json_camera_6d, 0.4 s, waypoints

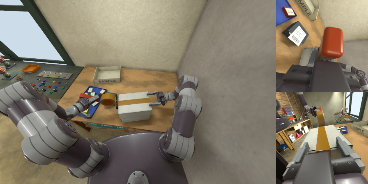R 93 59 779, -99 12 -4, -12 -79 60, 94. L -312 46 701, 47 -41 78, 56 -55 -62, 26. Base. Camera 866, 0 -60 -80
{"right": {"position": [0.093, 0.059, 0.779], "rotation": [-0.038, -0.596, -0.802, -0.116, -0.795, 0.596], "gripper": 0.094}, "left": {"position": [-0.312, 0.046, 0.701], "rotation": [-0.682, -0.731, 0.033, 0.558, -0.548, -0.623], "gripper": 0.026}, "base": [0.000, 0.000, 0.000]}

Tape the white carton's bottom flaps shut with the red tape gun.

{"right": {"position": [0.093, 0.063, 0.783], "rotation": [-0.057, -0.593, -0.803, -0.115, -0.795, 0.595], "gripper": 0.094}, "left": {"position": [-0.285, 0.029, 0.684], "rotation": [-0.605, -0.795, -0.039, 0.682, -0.493, -0.540], "gripper": 0.000}, "base": [0.000, 0.000, 0.000]}
